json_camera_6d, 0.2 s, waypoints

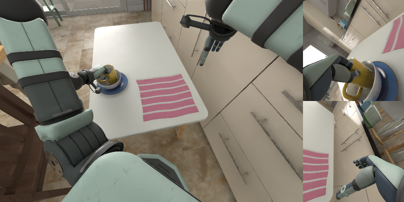R 192 -160 414, 0 54 84, 54 -71 46, 81, tips 13 -10 103, 18 89 104, 3 90 105, -11 90 102. L -239 -129 646, 15 18 97, -32 94 -13, 0, tips 16 -37 103, 16 -50 105, 3 -43 105, -10 -45 101. Camera 1128, 0 -54 -84
{"right": {"position": [0.192, -0.160, 0.414], "rotation": [-0.842, -0.452, 0.294, 0.539, -0.707, 0.459], "gripper": 0.081, "thumb": [0.013, -0.010, 0.103], "index": [0.018, 0.089, 0.104], "middle": [0.003, 0.090, 0.105], "ring": [-0.011, 0.090, 0.102]}, "left": {"position": [-0.239, -0.129, 0.646], "rotation": [0.935, 0.292, -0.202, -0.321, 0.938, -0.128], "gripper": 0.000, "thumb": [0.016, -0.037, 0.103], "index": [0.016, -0.050, 0.105], "middle": [0.003, -0.043, 0.105], "ring": [-0.010, -0.045, 0.101]}}

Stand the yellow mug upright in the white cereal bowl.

{"right": {"position": [0.192, -0.160, 0.414], "rotation": [-0.842, -0.453, 0.292, 0.539, -0.707, 0.458], "gripper": 0.081, "thumb": [0.013, -0.010, 0.103], "index": [0.018, 0.089, 0.104], "middle": [0.003, 0.090, 0.105], "ring": [-0.011, 0.090, 0.102]}, "left": {"position": [-0.239, -0.123, 0.655], "rotation": [0.935, 0.293, -0.199, -0.321, 0.939, -0.124], "gripper": 0.000, "thumb": [0.012, -0.053, 0.094], "index": [0.017, -0.040, 0.101], "middle": [0.004, -0.036, 0.101], "ring": [-0.009, -0.042, 0.100]}}
